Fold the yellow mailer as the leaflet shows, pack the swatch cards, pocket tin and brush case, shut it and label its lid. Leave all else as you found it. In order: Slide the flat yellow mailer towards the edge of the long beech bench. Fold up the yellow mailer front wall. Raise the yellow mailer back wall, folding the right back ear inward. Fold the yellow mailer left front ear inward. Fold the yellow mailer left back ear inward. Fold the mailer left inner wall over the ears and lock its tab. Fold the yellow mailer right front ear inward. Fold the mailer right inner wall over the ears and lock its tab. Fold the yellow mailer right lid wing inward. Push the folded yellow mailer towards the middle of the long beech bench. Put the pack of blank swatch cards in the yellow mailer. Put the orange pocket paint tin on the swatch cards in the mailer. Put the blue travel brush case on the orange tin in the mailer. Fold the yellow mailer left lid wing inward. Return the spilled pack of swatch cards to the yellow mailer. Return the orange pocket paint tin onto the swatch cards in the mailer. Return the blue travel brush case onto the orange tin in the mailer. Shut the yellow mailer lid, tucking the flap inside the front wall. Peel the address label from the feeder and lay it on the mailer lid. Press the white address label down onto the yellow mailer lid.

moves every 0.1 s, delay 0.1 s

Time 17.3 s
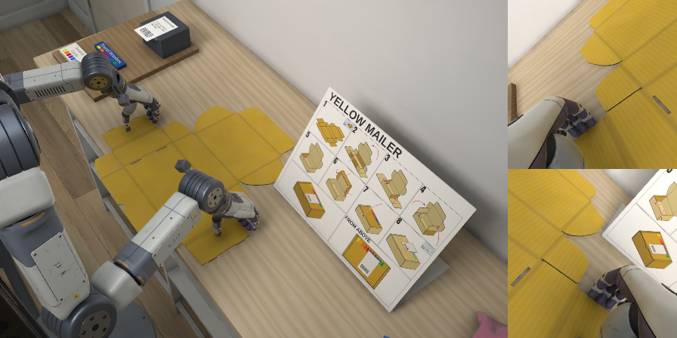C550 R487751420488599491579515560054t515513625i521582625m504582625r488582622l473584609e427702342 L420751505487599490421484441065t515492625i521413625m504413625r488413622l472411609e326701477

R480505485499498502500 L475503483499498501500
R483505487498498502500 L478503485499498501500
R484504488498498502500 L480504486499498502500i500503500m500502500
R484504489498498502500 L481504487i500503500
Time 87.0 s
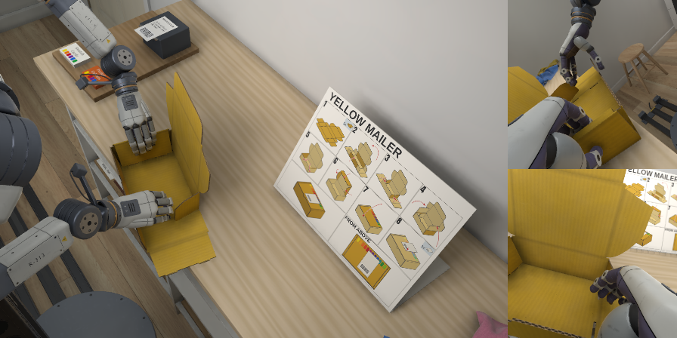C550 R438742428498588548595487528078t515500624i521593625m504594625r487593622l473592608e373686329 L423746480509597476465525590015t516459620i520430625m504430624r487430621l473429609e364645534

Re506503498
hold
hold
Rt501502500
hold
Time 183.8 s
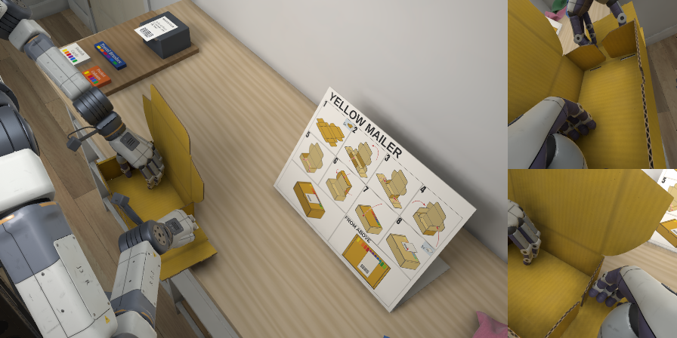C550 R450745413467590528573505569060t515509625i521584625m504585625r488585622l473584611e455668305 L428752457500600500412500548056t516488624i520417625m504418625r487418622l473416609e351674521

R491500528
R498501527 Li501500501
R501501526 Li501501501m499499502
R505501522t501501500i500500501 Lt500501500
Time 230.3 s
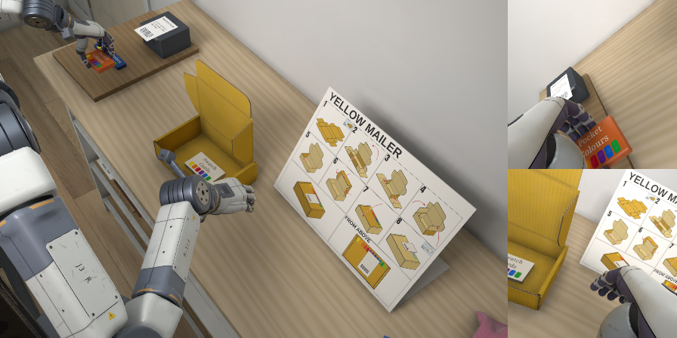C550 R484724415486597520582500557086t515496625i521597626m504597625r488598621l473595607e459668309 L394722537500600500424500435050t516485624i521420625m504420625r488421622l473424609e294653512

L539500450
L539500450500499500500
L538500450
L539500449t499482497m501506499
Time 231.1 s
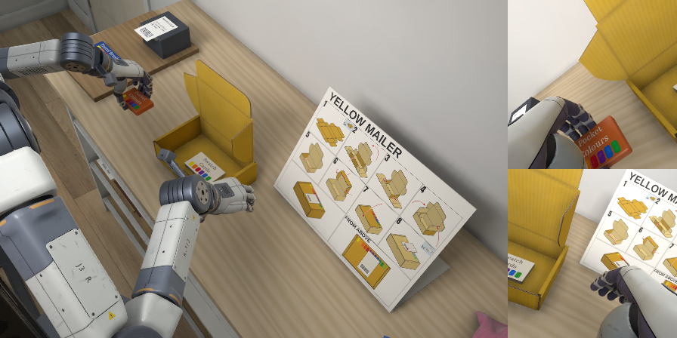C550 R484724415486597520582500557086t515496625i521597626m504597625r488598621l473595607e459669309 L427722496500600500426500433050t516485624i521420625m504420625r488421622l473424609e325693495

L541506453e549519473
L542506454e549515471
L545505458e550510471
L550505464499500499500e551505474
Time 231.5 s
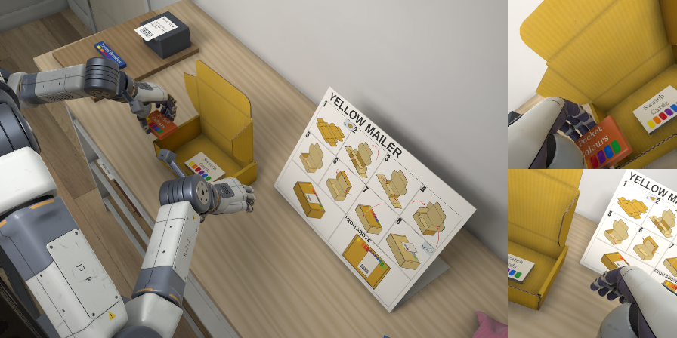C550 R484724415486597520582500557086t515496625i521597626m504597625r488598621l473595607e459669309 L444724477500600500425500433050t516485624i521420625m504420625r488421622l473424609e346701483

L551509473e549500478
L549517481e543497482
L539527489
L524536497
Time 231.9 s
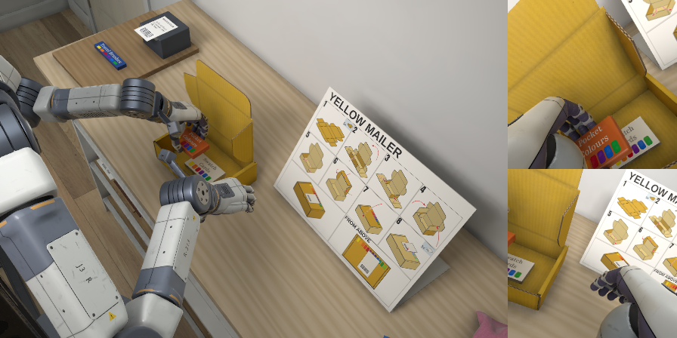C550 R484724415486597520582500557086t515496625i521597626m504597625r488598621l473595607e459669309 L464730467500600500426500433050t516485624i521420625m504420625r488421622l473424609e366702474

L510539501
L504535503
L501527503
L500520501
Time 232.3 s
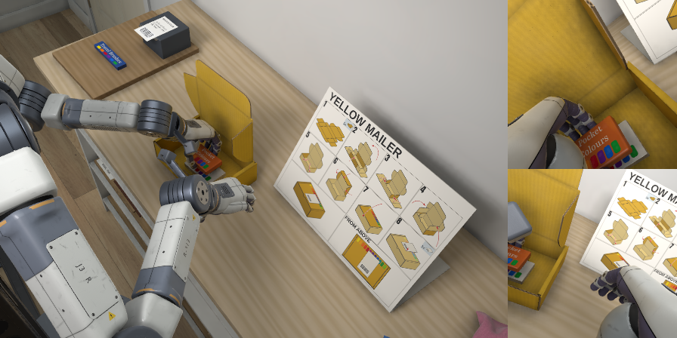C550 R484724415486597520582500557086t515496625i521597626m504597625r488598621l473595607e459669309 L469744467500600500425500433050t516485624i521420625m504420625r488421622l473424609e369702471

L500513500
L500506500
hold
hold
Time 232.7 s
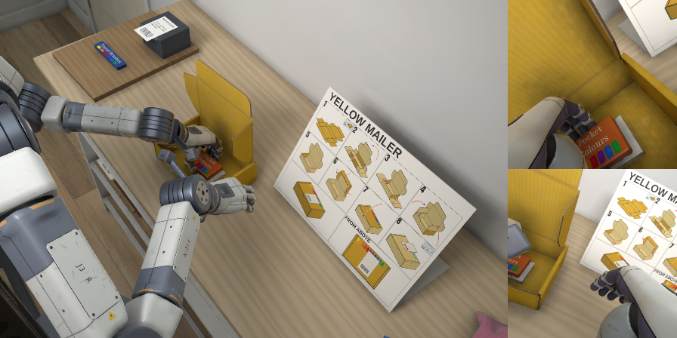C550 R484724415486597520582500557086t515496625i521597626m504597625r488598621l473595607e459669309 L469748467501600500425500433050t516485624i521420625m504420625r488421622l473424609e369702470

hold
Lt500491499i500505500m500503500r500502500
Lt500499500i500500501m500501500r500500501
Lt500502500i500498500m500498500r500498500l500498500
Lt500504500i500496500m500496500r500496500l500495500
Lt500509500i500491499m500490500r500491499l500488500
Lt499509500m500492500r500491499l500489500
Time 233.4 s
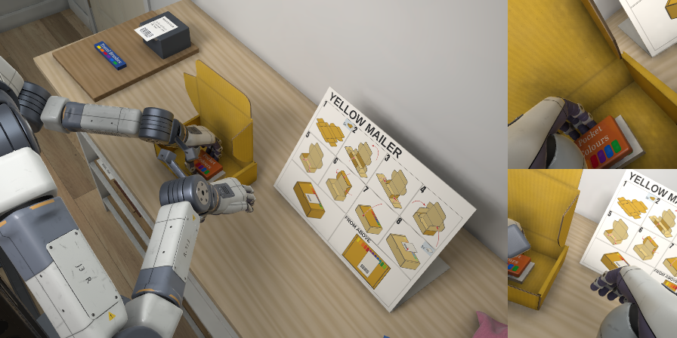C550 R484724415486597520582500557086t515496625i521597626m504597625r488598621l473595607e459669309 L469748467501600500426500433057t516489624i521417626m504417625r488418622l473421609e369702470

Lt499506500i500496500m500495500
Lt499501500r500498500
Ll500499500
Ll500498500
L500492500
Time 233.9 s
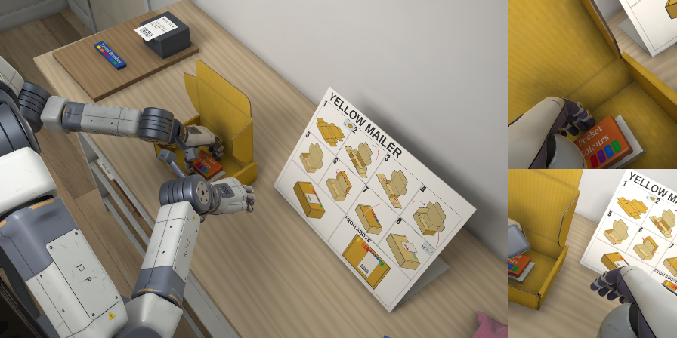C550 R484724415486597520582500557086t515496625i521597626m504597625r488598621l473595607e459669309 L469748467501600500426500433070t515495624i521411626m504411625r488410622l473411609e369702470

L499478499e502498504
L494463499e500498507
L485453499e496499507
L471456504e485502510
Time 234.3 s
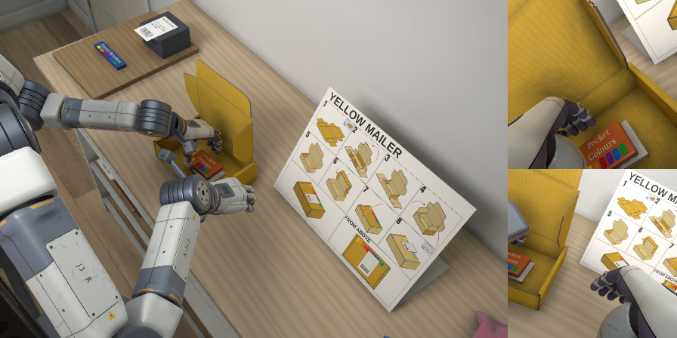C550 R484724415486597520582500557086t515496625i521597626m504597625r488598621l473595607e459668309 L468740467501600500425501433069t515495624i521411626m504411625r488411622l473411609e369702471

L457468512
L447480523
L445487533500500501500
L449492540e449492529
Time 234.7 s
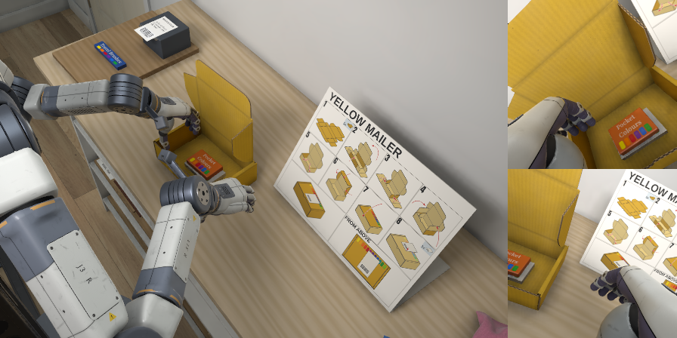C550 R484724415486597520582500557086t515496625i521597626m504597625r488598621l473595607e459669309 L453726471501600500426501433069t515495624i521411626m504411625r488411622l473411609e357703477

L454494545e449487532
L458495547e451482532
L461496549e453479530
L464497553e455474530
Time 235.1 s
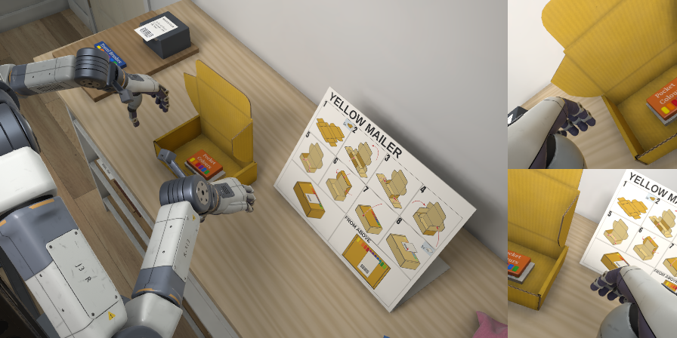C550 R484724415486597520582500557086t515496625i521597626m504597625r488598621l473595607e459668309 L433723488501600500425500433069t515495624i521411626m504411625r488411622l473411609e336698489

L469499555e459471529
L472501557501501500500
L474502558
L475501558
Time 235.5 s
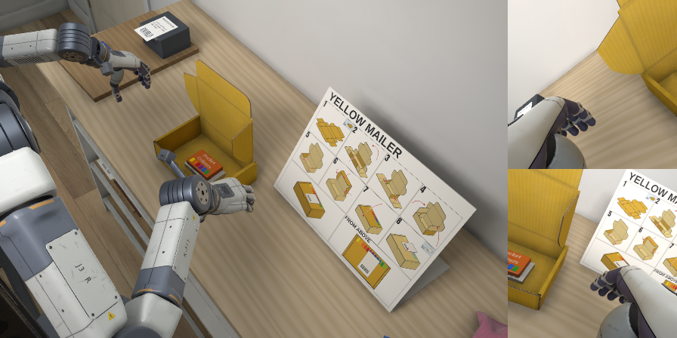C550 R484724415486597520582500557086t515496625i521597626m504597625r488598621l473595607e459669309 L420722511500600500425500434069t515495624i521411626m504411625r488411622l473411609e318686501

L475501558500500500500
L475502558500501500500
L475502559
L475502559
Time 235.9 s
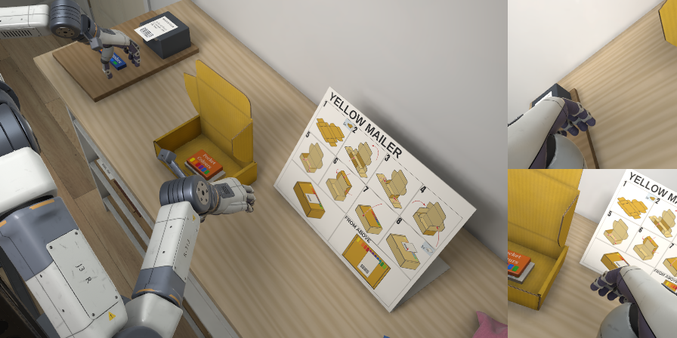C550 R484724415486597520582500557086t515496625i521597626m504597625r488598621l473595607e459669309 L409723534500600500424500435069t515495624i521411626m504411625r488411622l473411609e307672509

L475501559
L475502558500501500500
L475503558
L478512551
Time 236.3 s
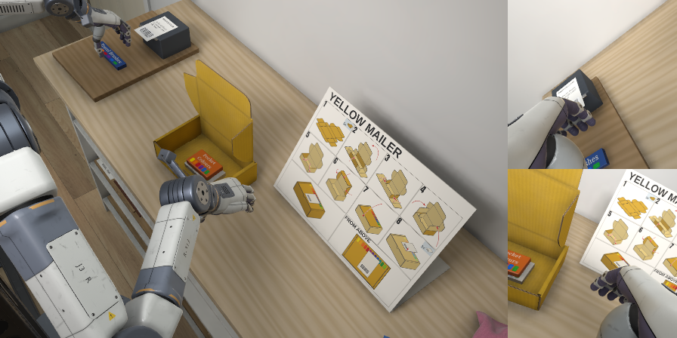C550 R484724415486597520582500557086t515496625i521597626m504597625r488598621l473595607e459669309 L399724559500600500424500435069t515495624i521411626m504411625r488411622l473411609e303660515

L483529539
L490534523
L496521509
hold
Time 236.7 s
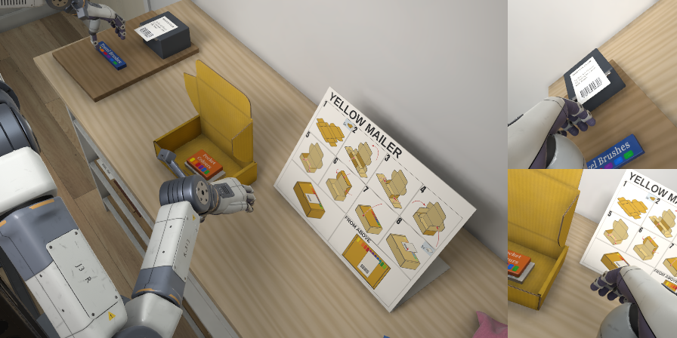C550 R484724415486597520582500557086t515496625i521597626m504597625r488598621l473595607e459669309 L391733575500600499423500436069t515495624i521411626m504411625r488411622l473411609e306661517

L500500499
hold
L499501501t500495500i500504500m500505500r500505500l499503500
L496508506500501500500l499503500
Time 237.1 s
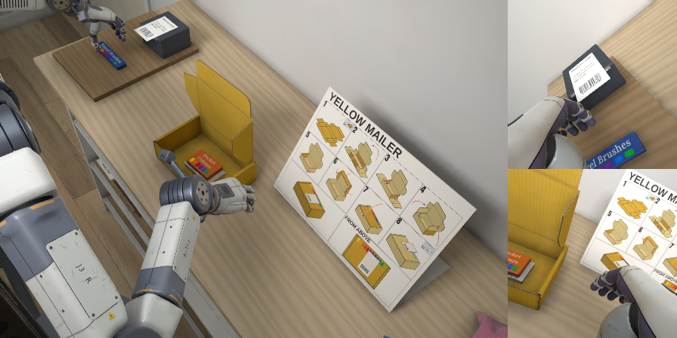C550 R484724415486597520582500557086t515496625i521597626m504597625r488598621l473595607e459669309 L391734576500600500423500436069t515495624i521411626m504411625r488411622l473411609e307662517

L492515511t500495500m500505500r500505500l500502500
L492520512t500495500i500504500m500505500r500505500l500499499
L493521509t500495500i500504500m500505500r500505500l499497498
L496524504i500504500m500505500r500505500l499497498
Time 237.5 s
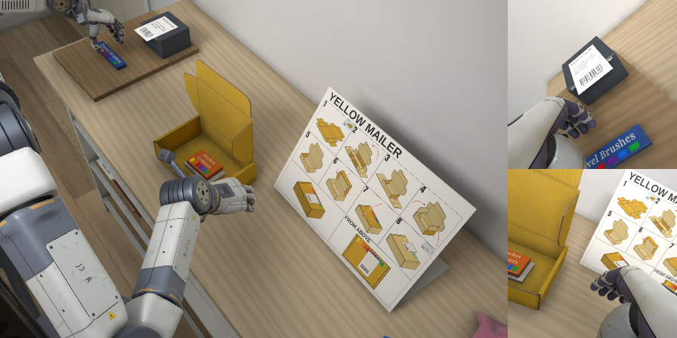C550 R484724415486597520582500557086t515496625i521597626m504597625r488598621l473595607e459669309 L389739579500600500423500436059t515490624i521416626m504417625r488417622l474418611e308663517

L498523502t500496500i500504500m500505500r500505500l499492498
L500516500t500496500i500505500m500505500r500505500
Lt500496500i500505500m500505500r500505500l499493498
Lt500496500i500505500m500505500r500505500
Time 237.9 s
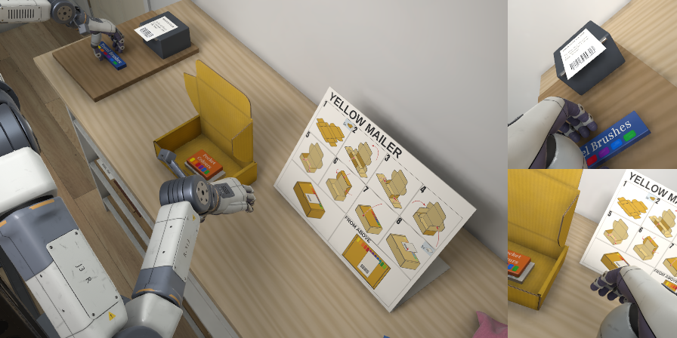C550 R484724415486597520582500557086t515496625i521597626m504597625r488598621l473595607e459669309 L387748580500600500423500436048t515484624i521421626m504423625r488423622l473412610e311668516

L500500500t500496500i500506500m500505500r500505500
Lt500496500i500506500m500505500r500505500
Lt500496500i500506500m500505500r500505500
Lt500496500i500506500m500505500r500505500
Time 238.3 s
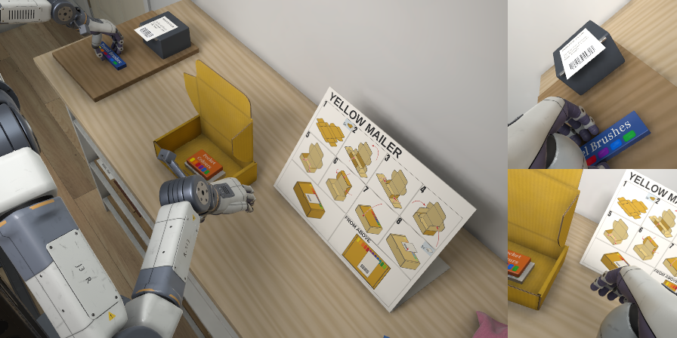C550 R484724415486597520582500557086t515496625i521597626m504597625r488598621l473595607e459669309 L388748580500600500423500436036t515480624i521428626m504429625r488429622l473411609e312668516

Lt500496500i500506500m500505500r500505500
Lt500499500i500506500m500506500r500505500
Lt500497499i500503499m500501499r500506500
Lt500490498i500505498m500501499r500504500
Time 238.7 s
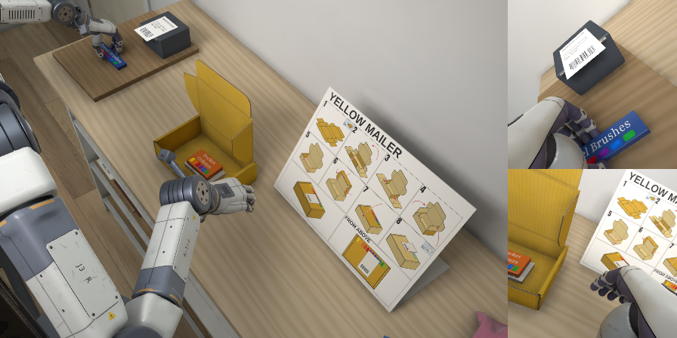C550 R484724415486597520582500557086t515496625i521597626m504597625r488598621l473595607e459669309 L388748580500600500423500436029t515478625i521434626m504434626r488435622l473411609e312668516

Lt501482496i500506498m500501499r500502499
Lt501480496i500508498m500503499r500503499l500499500
Li500509498m500504499
Li500510497m500505498r500503499
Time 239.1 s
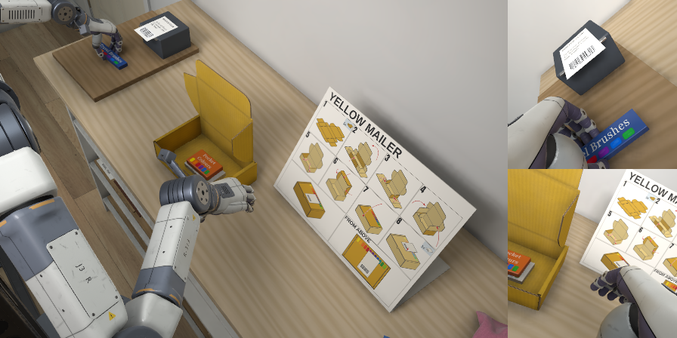C550 R484724415486597520582500557086t515496625i521597626m504597625r488598621l473595607e459669309 L388748580500600500423500436027t516476624i521434626m504434625r488436622l473411609e312668516

Lt500483496
hold
hold
L500483500
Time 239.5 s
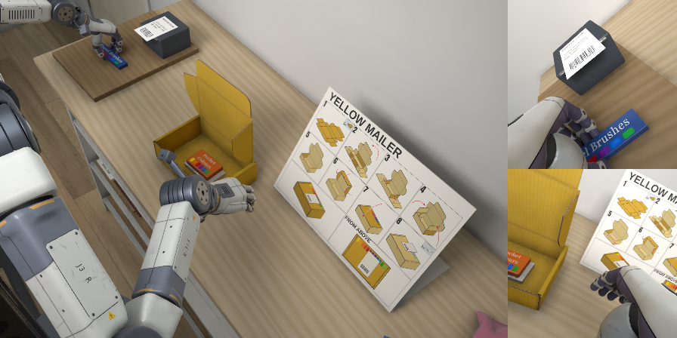C550 R484724415486597520582500557086t515496625i521597626m504597625r488598621l473595607e459669309 L388748580500600500423500436027t516476625i521434625m504435625r487436622l472410609e312668516

L500464500
L500447500
L501445494t499483495m500504499
L509454478
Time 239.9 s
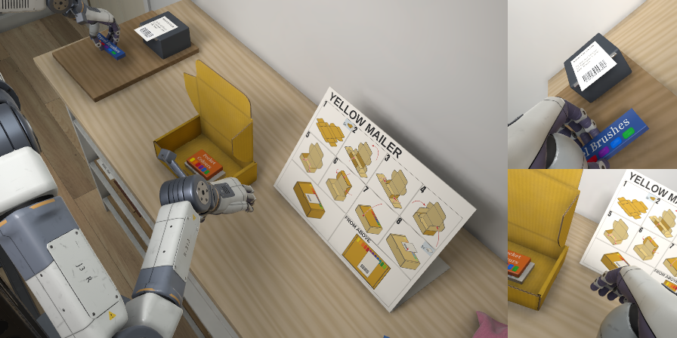C550 R484724415486597520582500557086t515496625i521597626m504597625r488598621l473595607e459669309 L388736581500600500423500436027t516476625i521434625m504435625r487436622l472410609e307661518

L518470460
L524487448500499500500
L526496443
L527500440
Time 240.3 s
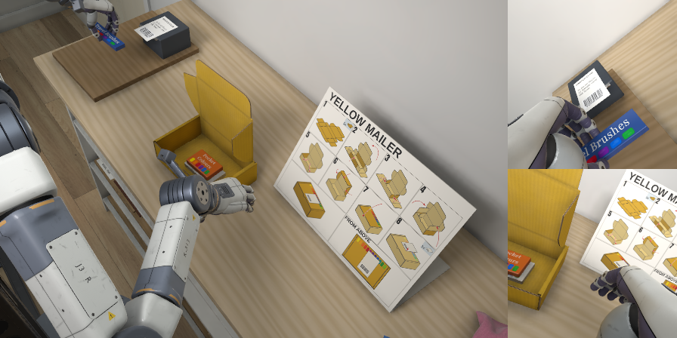C550 R484724415486597520582500557086t515496625i521597626m504597625r488598621l473595607e459669309 L394722567500600500423500436027t516476624i521434625m504435625r487436622l472410609e302654518

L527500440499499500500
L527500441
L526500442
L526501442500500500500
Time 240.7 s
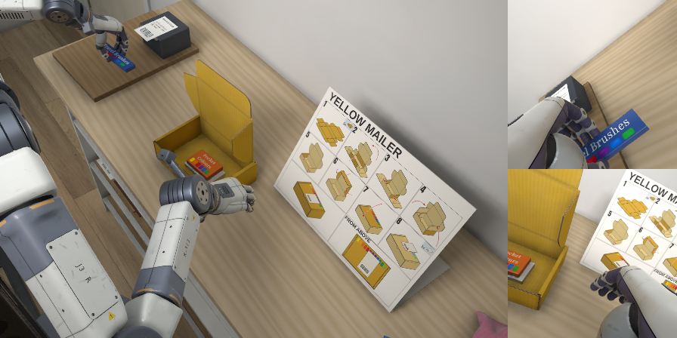C550 R484724415486597520582500557086t515496625i521597626m504597625r488598621l473595607e459669309 L405722542500600500424500435027t516476624i521434625m504435625r487436622l472410609e304665513

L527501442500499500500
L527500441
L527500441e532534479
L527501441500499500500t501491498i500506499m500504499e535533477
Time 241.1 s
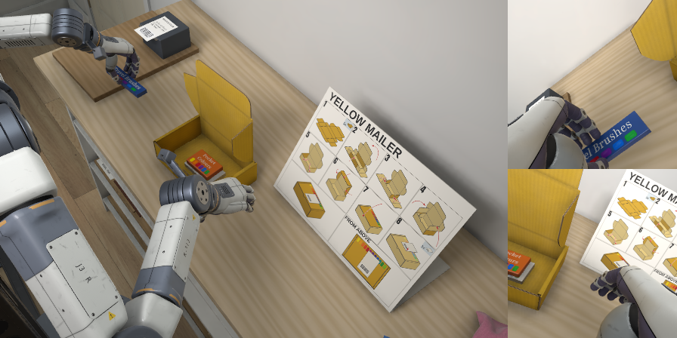C550 R484724415486597520582500557086t515496625i521597626m504597625r488598621l473595607e459669309 L416722519500600500425501434014t515467622i521440624m504437625r488438621l472410609e314681505

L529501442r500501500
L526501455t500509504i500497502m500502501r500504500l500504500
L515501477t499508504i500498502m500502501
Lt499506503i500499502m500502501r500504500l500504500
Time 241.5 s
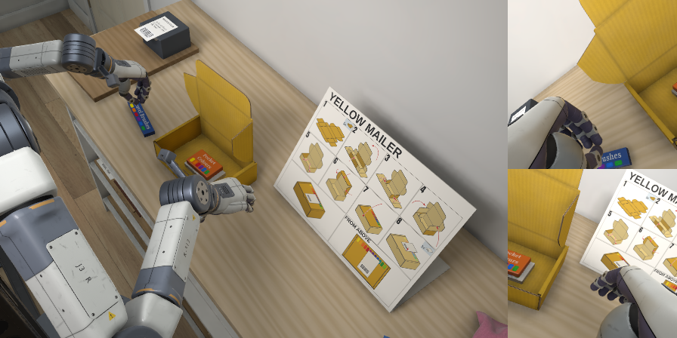C550 R484724415486597520582500557086t515496625i521597626m504597625r488598621l473595607e459669309 L427722496501600501426501433003t516460621i521445623m504441624r488440621l473412609e329694495

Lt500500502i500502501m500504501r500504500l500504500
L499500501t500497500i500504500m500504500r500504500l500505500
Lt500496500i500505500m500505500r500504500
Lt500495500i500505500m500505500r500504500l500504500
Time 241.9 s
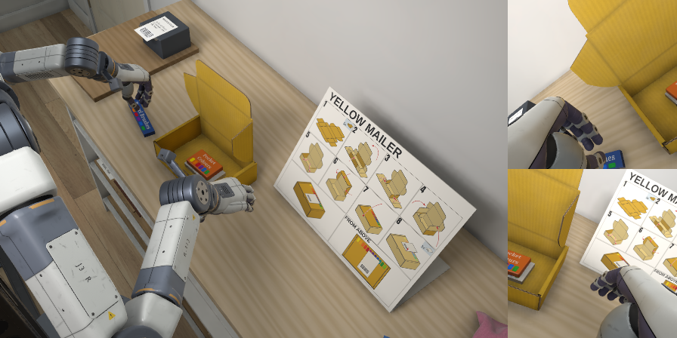C550 R484724415486597520582500557086t515496625i521597626m504597625r488598621l473595607e459669309 L428722495500600500426501433007t515466625i521444625m504444625r488445621l472418609e330694494

Lt500498500i500502500m500502500r500501500l500507500
L499503503500501500500t500513500i500486499m500487499r500488500l500507500
L497508509500504500500t500526500i500474500m500472500r500474501l500493500
L495513513500506500500t500525500m500476500
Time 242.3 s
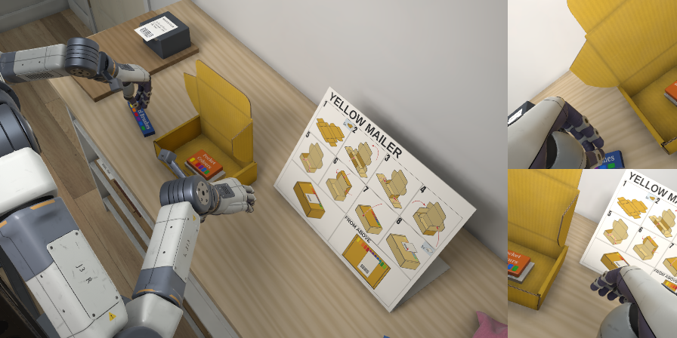C550 R484724415486597520582500557086t515496625i521597626m504597625r488598621l473595607e459669309 L428722495500600501425501434003t515464624i521446625m504446625r488445621l472425609e330694494

L495514514500506500500i500481500m500484500
L495514514500506500500m500492500r500491499
L495513514500506500500
L495513514500506500500
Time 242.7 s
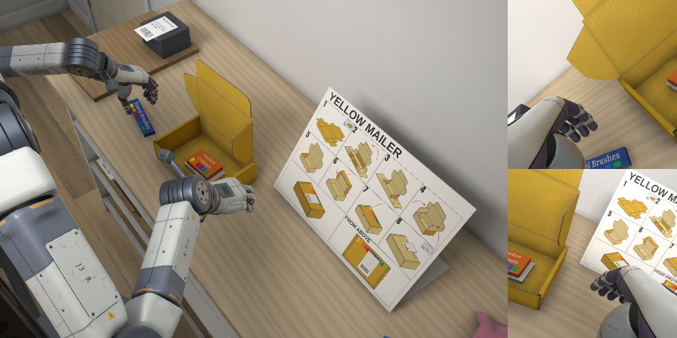C550 R484724415486597520582500557086t515496625i521597626m504597625r488598621l473595607e459669309 L426728500500600500420500440054t515488624i521419625m504420625r488421622l472416609e325691498

L495513514500506500500
L495513514500506500500
L495513513499506500500
L495513513499506500500
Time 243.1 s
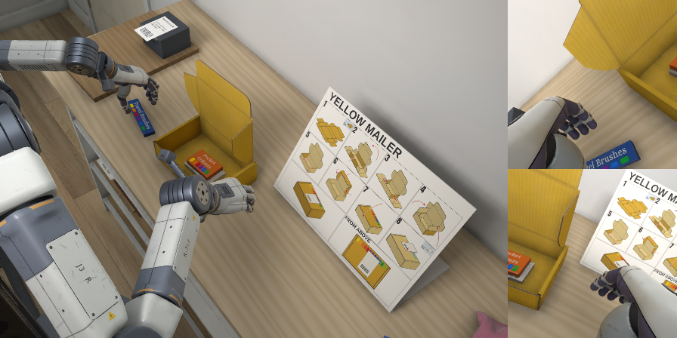C550 R484724415486597520582500557086t515496625i521597626m504597625r488598621l473595607e459669309 L424733506500600500415500447057t515489624i521417625m504417625r487417622l472415609e320686502

L495514514500506500500
L497510511
L498504505500502500500
hold
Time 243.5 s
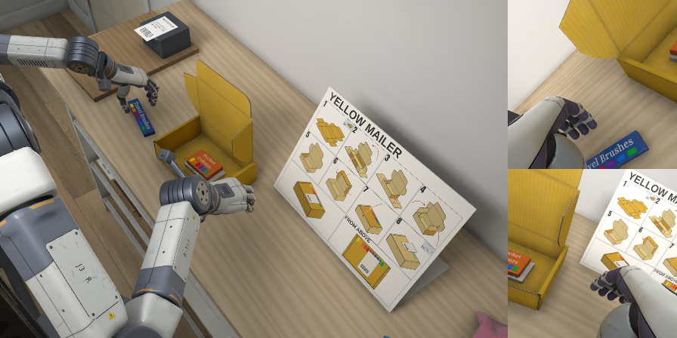C550 R484724415486597520582500557086t515496625i521597626m504597625r488598621l473595607e459669309 L422738511500600500411500454057t515489624i521417625m504417625r487417622l472415609e318683505

L500500499
hold
hold
L500501501t500498500i500501500m500501500r500501500
L498508506t500494500i500505500m500505500r500505500l500504500
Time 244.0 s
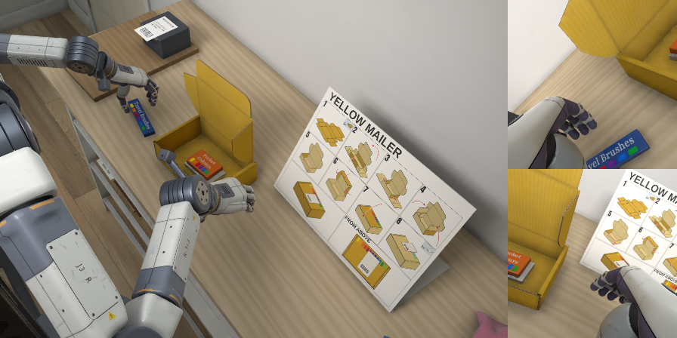C550 R484724415486597520582500557086t515496625i521597626m504597625r488598621l473595607e459669309 L422739511500600500411500455057t515489624i521417625m504417625r487417622l472415609e318683505

L495516510
L494521511t500495500i500505500m500505500r500505500l500504500
L496522509t500496500i500505500m500505500r500505500l500504500
L498523505t500496500i500505500m500505500r500505500l500504500
